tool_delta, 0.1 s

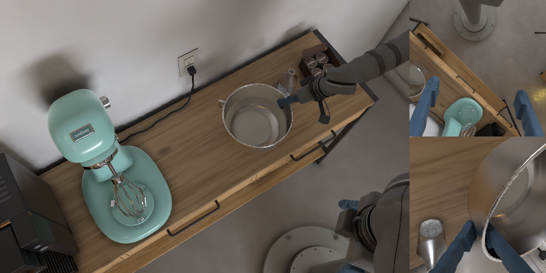R 271 1098 582, -45 87 19, -81 -31 -49, 5. L 233 649 73, 0 100 0, -38 0 -93, 124. Camera 1255, 1 92 39, 100 -1 0

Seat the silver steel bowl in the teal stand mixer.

R493543500491502490495 L500500500
